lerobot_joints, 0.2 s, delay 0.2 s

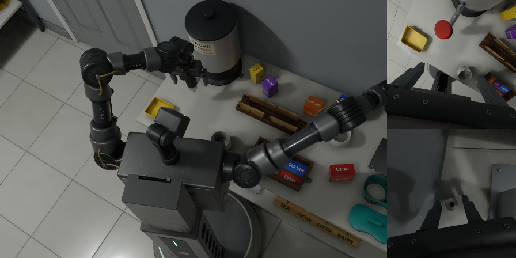R joints -46 127 -13 68 -42 13 13, 413 -852 781, -2 -53 -85, -100 3 0, 44. L joints 158 0 -119 102 -41 60 -158, 387 5 1037, 0 0 -100, 0 -100 0, 110. Torso joints 512. Base. Camera -524 -459 2540, 42 24 -88, 20 -97 -17
{"right_j1.pos": -45.8, "right_j2.pos": 127.3, "right_j3.pos": -13.1, "right_j4.pos": 68.0, "right_j5.pos": -41.5, "right_j6.pos": 13.3, "right_j7.pos": 13.1, "right_grip.pos": 40, "left_j1.pos": 158.1, "left_j2.pos": 0.2, "left_j3.pos": -119.2, "left_j4.pos": 102.2, "left_j5.pos": -41.2, "left_j6.pos": 60.4, "left_j7.pos": -158.4, "left_grip.pos": 100, "t1.pos": 511.6, "forward.pos": 0.0, "left.pos": 0.0, "turn_left.pos": 0.0}

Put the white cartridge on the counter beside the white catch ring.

{"right_j1.pos": -46.1, "right_j2.pos": 127.0, "right_j3.pos": -13.0, "right_j4.pos": 68.1, "right_j5.pos": -41.0, "right_j6.pos": 12.9, "right_j7.pos": 12.8, "right_grip.pos": 40, "left_j1.pos": 158.1, "left_j2.pos": 0.2, "left_j3.pos": -119.2, "left_j4.pos": 102.2, "left_j5.pos": -41.2, "left_j6.pos": 60.4, "left_j7.pos": -158.4, "left_grip.pos": 100, "t1.pos": 511.6, "forward.pos": 0.0, "left.pos": 0.0, "turn_left.pos": 0.0}
